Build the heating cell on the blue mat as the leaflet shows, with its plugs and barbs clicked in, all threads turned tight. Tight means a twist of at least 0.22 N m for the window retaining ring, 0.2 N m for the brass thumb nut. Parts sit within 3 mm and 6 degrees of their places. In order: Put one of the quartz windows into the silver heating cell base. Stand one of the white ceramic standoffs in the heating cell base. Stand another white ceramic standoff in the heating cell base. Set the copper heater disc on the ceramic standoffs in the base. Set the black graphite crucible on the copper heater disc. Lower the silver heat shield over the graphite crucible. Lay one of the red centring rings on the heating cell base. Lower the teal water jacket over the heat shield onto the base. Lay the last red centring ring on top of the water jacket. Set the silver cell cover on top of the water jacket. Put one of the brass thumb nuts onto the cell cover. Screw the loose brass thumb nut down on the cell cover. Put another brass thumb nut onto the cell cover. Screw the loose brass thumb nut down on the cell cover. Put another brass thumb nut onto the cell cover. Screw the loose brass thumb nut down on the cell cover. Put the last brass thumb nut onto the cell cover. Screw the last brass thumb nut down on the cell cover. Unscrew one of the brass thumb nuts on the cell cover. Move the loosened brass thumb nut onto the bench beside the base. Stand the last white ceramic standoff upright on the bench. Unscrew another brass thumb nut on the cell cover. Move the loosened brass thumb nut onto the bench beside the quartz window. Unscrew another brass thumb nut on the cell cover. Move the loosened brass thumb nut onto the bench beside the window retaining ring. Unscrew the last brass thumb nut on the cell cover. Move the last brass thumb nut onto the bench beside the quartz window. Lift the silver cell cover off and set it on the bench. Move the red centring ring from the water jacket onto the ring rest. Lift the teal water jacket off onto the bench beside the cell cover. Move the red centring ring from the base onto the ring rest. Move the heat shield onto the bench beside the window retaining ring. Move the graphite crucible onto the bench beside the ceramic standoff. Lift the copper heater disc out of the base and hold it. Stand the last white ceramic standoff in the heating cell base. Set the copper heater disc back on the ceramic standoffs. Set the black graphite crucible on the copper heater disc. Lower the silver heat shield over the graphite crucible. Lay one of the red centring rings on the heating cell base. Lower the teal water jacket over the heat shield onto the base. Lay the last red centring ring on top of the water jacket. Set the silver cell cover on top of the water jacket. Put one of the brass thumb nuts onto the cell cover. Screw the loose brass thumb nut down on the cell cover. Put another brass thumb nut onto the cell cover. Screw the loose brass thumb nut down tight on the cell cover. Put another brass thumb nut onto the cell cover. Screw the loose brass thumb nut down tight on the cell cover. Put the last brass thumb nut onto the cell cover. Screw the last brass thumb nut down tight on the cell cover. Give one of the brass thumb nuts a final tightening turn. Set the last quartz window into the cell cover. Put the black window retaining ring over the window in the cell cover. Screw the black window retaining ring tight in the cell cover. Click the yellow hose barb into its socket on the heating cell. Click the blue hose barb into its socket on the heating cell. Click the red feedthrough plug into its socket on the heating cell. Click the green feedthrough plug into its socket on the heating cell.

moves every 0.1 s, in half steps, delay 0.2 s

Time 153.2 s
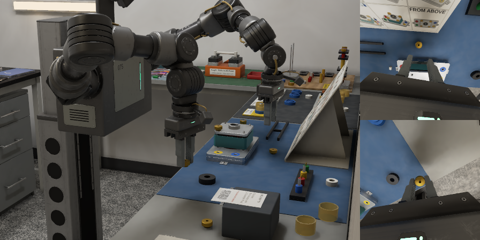C516 R505620558500600500436500423025e452536531 L576619641500600500465500406039e547536696

L511564500501482498500
R500498500 L502548501
L500528500
L500514500
L500506500
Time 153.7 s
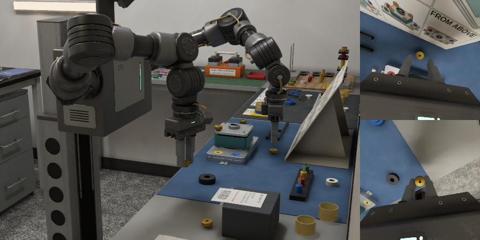C516 R505620558500600500436500423025e452536531 L578632641500600501482501402039e550545694

hold
hold
hold
L499516502
L497532501499500502500
L497536501
